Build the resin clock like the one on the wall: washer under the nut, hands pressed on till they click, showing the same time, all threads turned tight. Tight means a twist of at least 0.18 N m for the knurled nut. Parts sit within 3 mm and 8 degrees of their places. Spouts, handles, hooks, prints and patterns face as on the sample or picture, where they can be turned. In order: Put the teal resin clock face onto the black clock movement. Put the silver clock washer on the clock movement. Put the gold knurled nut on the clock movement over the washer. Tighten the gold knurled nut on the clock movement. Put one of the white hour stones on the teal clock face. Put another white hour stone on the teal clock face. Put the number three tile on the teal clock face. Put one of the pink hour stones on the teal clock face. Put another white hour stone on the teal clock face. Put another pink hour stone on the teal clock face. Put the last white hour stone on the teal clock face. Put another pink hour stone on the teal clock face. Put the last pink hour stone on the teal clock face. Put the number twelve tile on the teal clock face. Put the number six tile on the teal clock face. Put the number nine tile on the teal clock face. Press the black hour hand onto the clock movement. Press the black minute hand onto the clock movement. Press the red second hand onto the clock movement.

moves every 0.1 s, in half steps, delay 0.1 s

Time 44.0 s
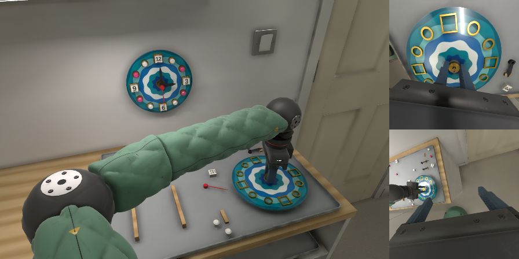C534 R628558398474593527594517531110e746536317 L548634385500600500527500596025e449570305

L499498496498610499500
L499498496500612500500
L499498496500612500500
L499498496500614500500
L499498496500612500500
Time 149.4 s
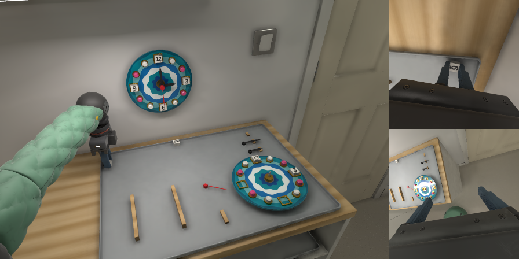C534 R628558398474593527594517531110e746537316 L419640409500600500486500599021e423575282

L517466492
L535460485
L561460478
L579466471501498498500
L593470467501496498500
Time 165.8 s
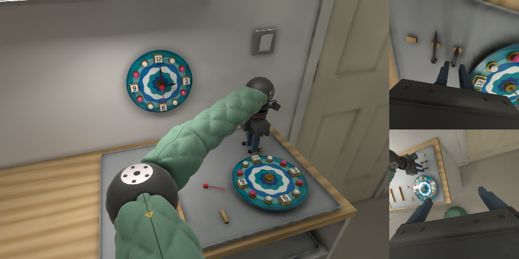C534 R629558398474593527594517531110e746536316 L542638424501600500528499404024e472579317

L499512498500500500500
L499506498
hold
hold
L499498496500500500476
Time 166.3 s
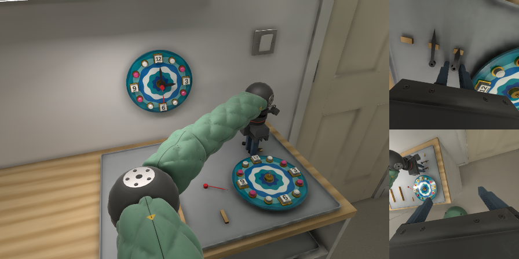C534 R628558398474593527594517531110e746536316 L542641424500600500529500404024e472580317

hold
hold
hold
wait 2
L501488498
L501478496
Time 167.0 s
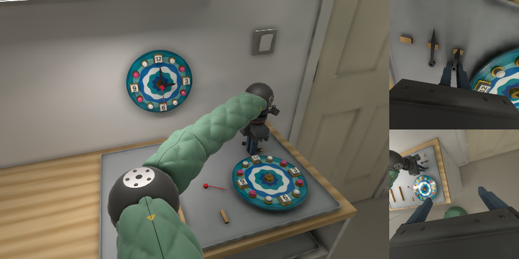C534 R628558398474593527594517531110e746536316 L542642424500600500529500404013e472580317

L501462490
L502450480
L505442456
L510444430500502500500
L514452410
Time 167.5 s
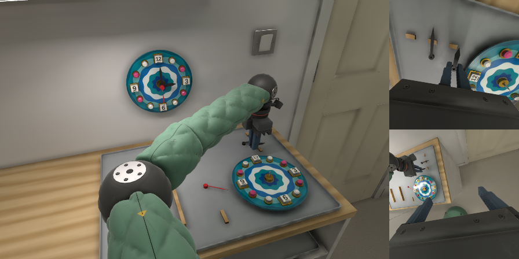C534 R628558398474593527594517531110e746536316 L543630417499600500529500404013e465574314

L516466401498502499500
L517478399498502499500
L516488403498502499500
L513496418498502499500
L510502438
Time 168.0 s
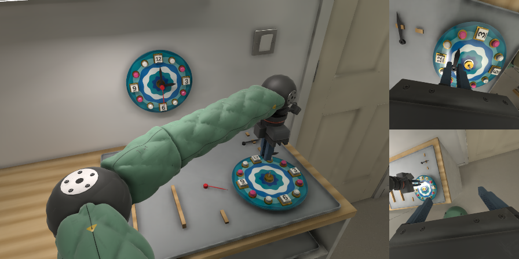C534 R628558398474593527594517531110e746536316 L546624394499600500527501404013e453573308

L506508458
L504508478
L500504492
hold
hold
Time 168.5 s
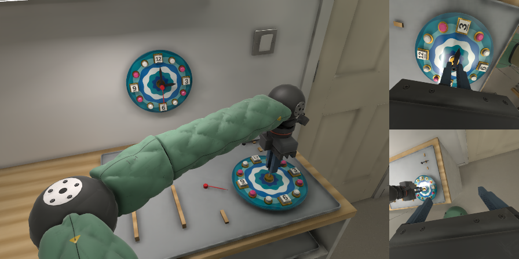C534 R628558398474593527594517531110e746536316 L548626385500600499526500404013e450574306

hold
L499498496
L501502498
L501506498
L499508498
L499508498
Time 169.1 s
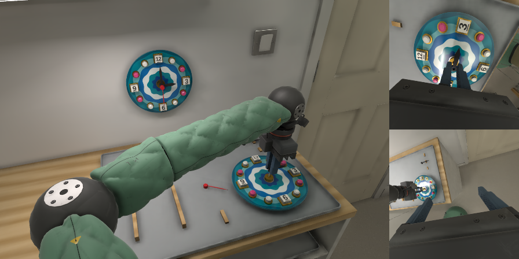C534 R628558398474593527594517531110e746536316 L548628385500600500526500404013e450575306

L499508498
L499508496
L499508496
L499510498
L499510498
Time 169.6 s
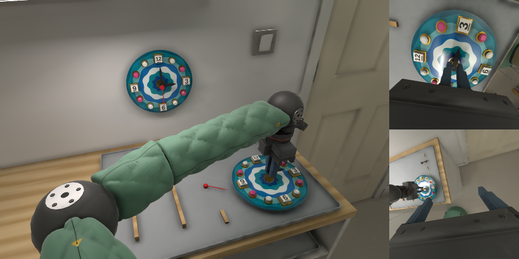C534 R628558398474593527594517531110e746536316 L548630385500600500526500404013e450576305

L501510498
L499496498
hold
hold
hold
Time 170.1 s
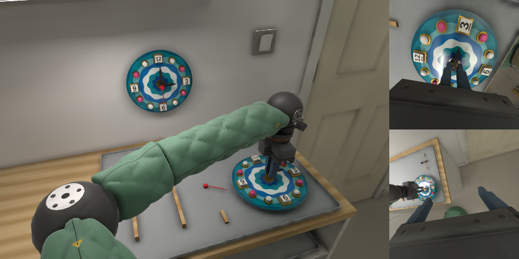C534 R628558398474593527594517531110e746536317 L548631385500600499526500404013e450577305

hold
hold
L501498496
hold
L501498496
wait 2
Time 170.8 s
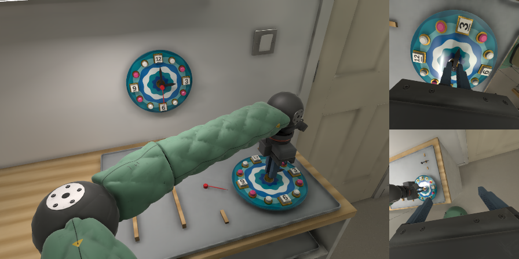C534 R628558398474593527594517531110e746536316 L548631385500600500526500404013e450577306

L499500496
L499502496
L499506498
L499510498
hold
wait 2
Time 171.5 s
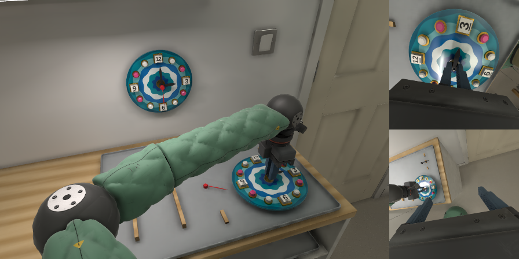C534 R628558398474593527594517531110e746536316 L548632385500600500526500404013e450578305

L499502496500502500500
L499506496
L499510498
L499514498
L499518498
L499520498
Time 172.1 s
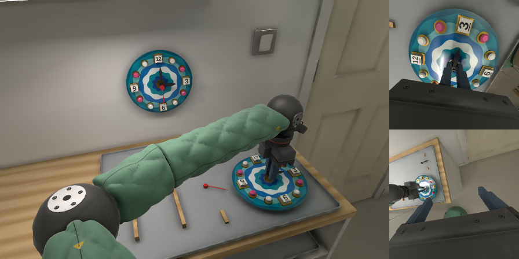C534 R628558398474593528594517531110e746536317 L548632385499600500526500403013e450578306

hold
hold
L499518496
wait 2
L499512496
L499506496
L499500496
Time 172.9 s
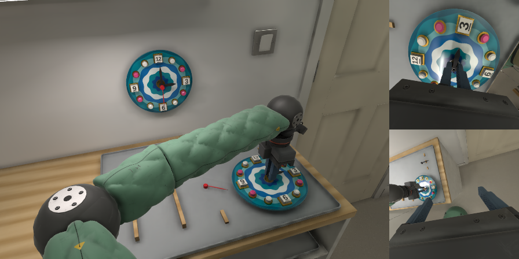C534 R628558398474593527594517531110e746535317 L548633385499600500526500403013e450578306

L499494496
hold
L499494496500500500510
hold
hold
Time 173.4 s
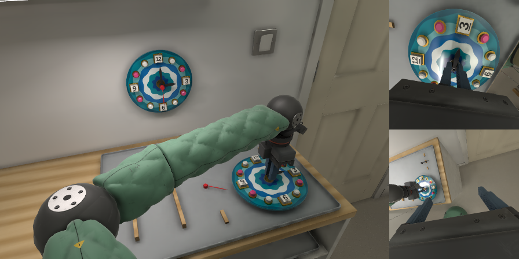C534 R628558398474593527594517531110e746536316 L548633385500600499526500403013e450578305

hold
hold
hold
hold
L499486498
L499470498
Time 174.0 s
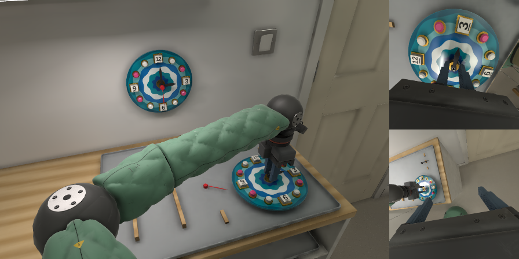C534 R628558398474593527594517531110e746536316 L548632385499600499526499403023e450578305

L499446504500506500500
L496430513500516500500
L494436529501538498500
L490456541501558498500
L487476544500568500500
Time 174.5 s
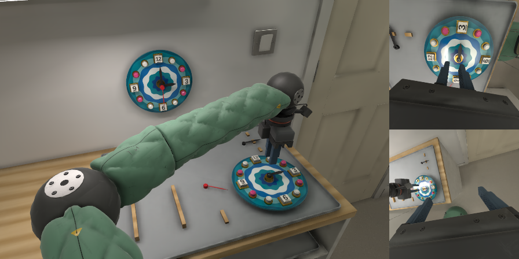C534 R628558398474593527594517531110e746536316 L547618391500600499499499400023e452570307

L487480546502574501500
L487486546502574501500
L489490545502572501500
L489494545500572500500
L487496544500572500500
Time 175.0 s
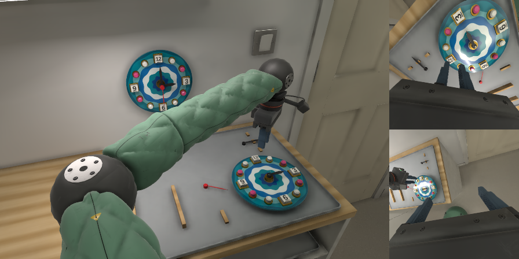C534 R628558398474593527594517531110e746536316 L544615403500600500442499419023e457568310

L487500544502572499500
L489502545502572499500
L487506544500572500500
L489508545500574500500
L488510542502574501500
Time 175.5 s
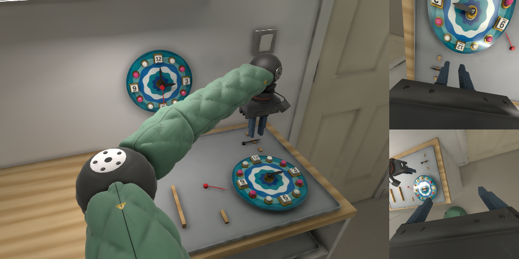C534 R628558398474593527594517531110e746536316 L541617418500600499402500480023e466568315

L488514542502574501500
L488518540502572501500
L489522538500572500500
L492524535501574498500
L491530531502572499500
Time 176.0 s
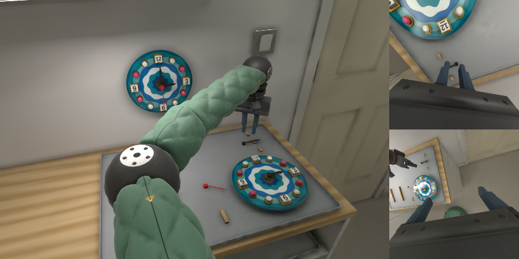C534 R628558398474593527594517531110e746536316 L538623429500600499412501547023e474570319

L492540527502566501500
L494546521500558500500
L497542512500538500500
L497530503502516501500
L496512499502504501500
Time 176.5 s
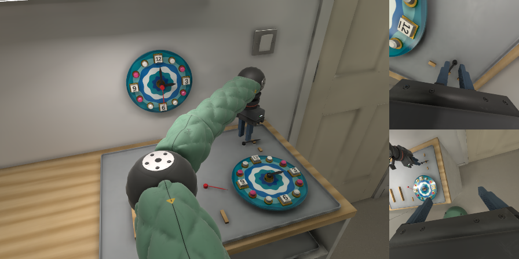C534 R628558398474593527594517531110e746536316 L537635435500600499439500579023e480575321

hold
hold
hold
L501508498500498500500
L500518500
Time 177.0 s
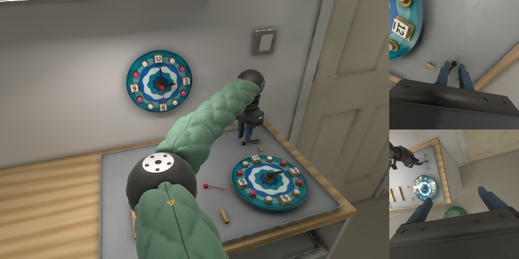C534 R628558398474593527594517531110e746536316 L537636435500600500439500579023e480576321

L499522498500498500500
L499518496
L499514496
L499508496
hold
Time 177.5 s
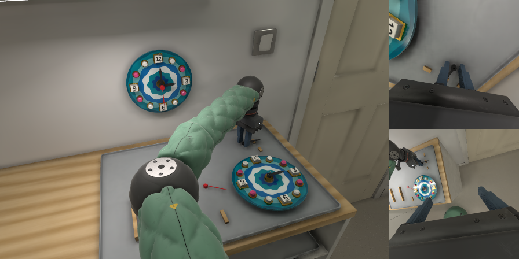C534 R628558398474593527594517531110e746536316 L537641435500600499438500579023e480579321

hold
L499496498500500500477
hold
hold
hold
hold
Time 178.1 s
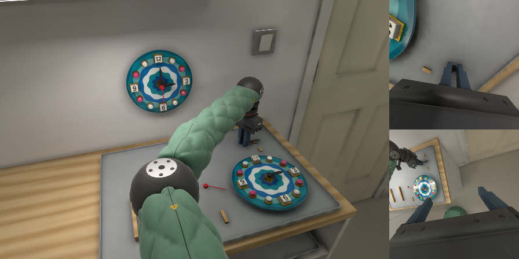C534 R628558398474593527594517531110e746536316 L537641435500600499438500579012e480579321

hold
L501488496
L500478494502498501500
L502462486502492501500
L503452476501480498500
L508448457499458498500
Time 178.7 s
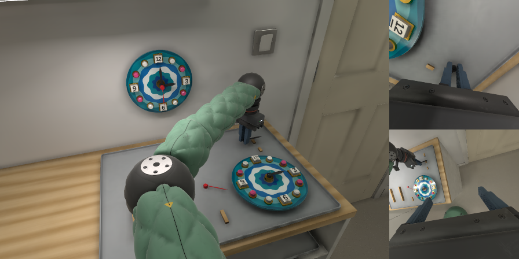C534 R628558398474593527594517531110e746536316 L537635433500600500433500574012e477575320

L513452439498438499500
L517460428500428500500
L516470423500428500500
L517478421498428499500
L518484422498426499500
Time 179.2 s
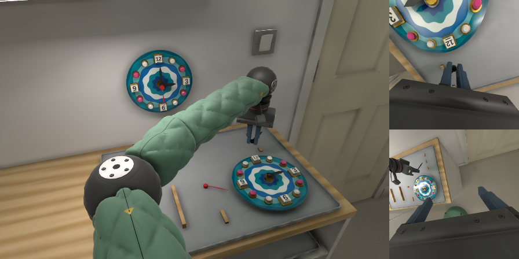C534 R628558398474593527594517531110e746536316 L541626417500600501404500527012e466572315

L519488420498426499500
L517490420498426499500
L517492420498428499500
L517496420498432499500e477520485
L517500428500448500500
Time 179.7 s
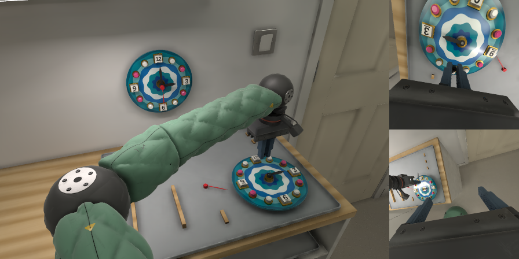C534 R628558398474593527594517531110e746536316 L545624396500600500408500460012e454572309

L513504439500464500500
L510506459498482499500
L504508478498494499500
L501504490
hold
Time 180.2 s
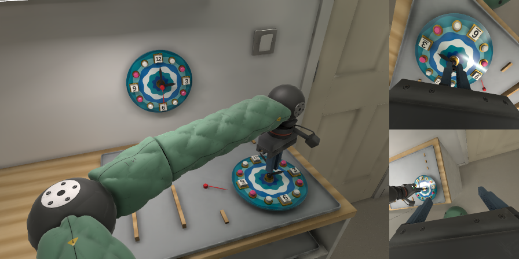C534 R628558398474593527594517531110e746536316 L548626384500600499420500440012e449575305

hold
hold
L501500496
L501504496
L499508498
L499508498
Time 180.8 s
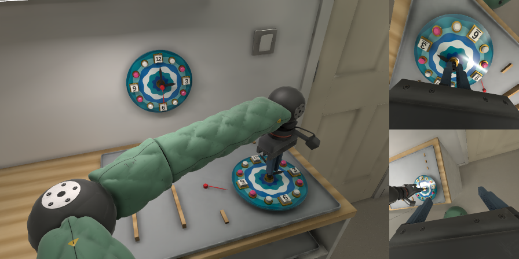C534 R628558398474593527594517531110e746536316 L548627384500600499420500440012e449575305

L499508498
L499508498
L499508498
L499506496
hold
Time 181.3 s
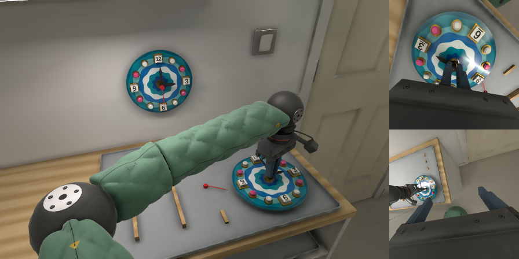C534 R628558398474593527594517531110e746536316 L548630384500600499420500440012e449577305

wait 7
L499502498
L499506498
L499510498
L501514498
L501518498
L499518498
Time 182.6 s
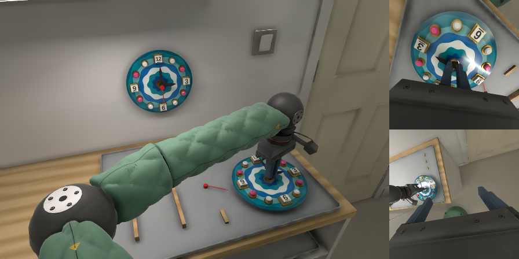C534 R628558398474593528594517531110e746536317 L548630384500600500420500440012e449577305

L499520498
hold
hold
L499518498501500498500
hold
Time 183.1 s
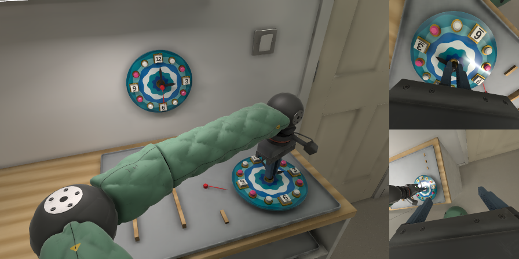C534 R628558398474593527594517531110e746535317 L548631384500600500420500440012e449578305

hold
L499512496
L499506496
L499500496
L499496496
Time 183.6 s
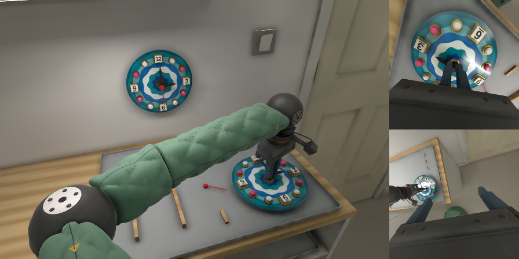C534 R628558398474593527594517531110e746536317 L548631384501600500420501440012e449578305

L501494496
L501494496500500500511
hold
hold
L499496498
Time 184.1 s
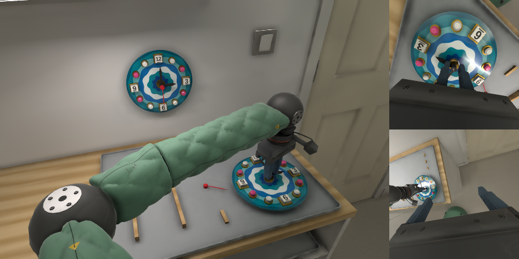C534 R628558398474593527594517531110e746536316 L548630384501600500420501440023e449577305

hold
hold
hold
hold
L499486496
L497474497
